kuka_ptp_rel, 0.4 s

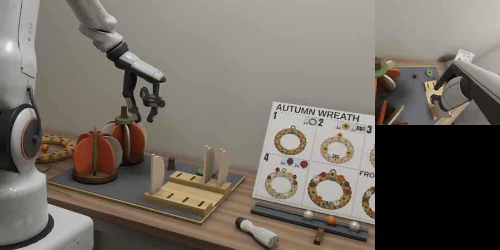R joints -18 14 107 -61 63 69, 628 63 1016, -6 -6 -100, 72 -70 0, 5, tips 22 48 176, 23 85 179, 9 62 105, -14 57 94, -30 55 85. Torso joints 527. Base. Camera -471 -625 1365, 86 43 -27, 46 -89 5

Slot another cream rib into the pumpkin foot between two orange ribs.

PTP_REL {A1 4.88, A2 10.58, A3 -14.99, A4 -2.02, A5 17.02, A6 -4.96}
GRIP(5.1)
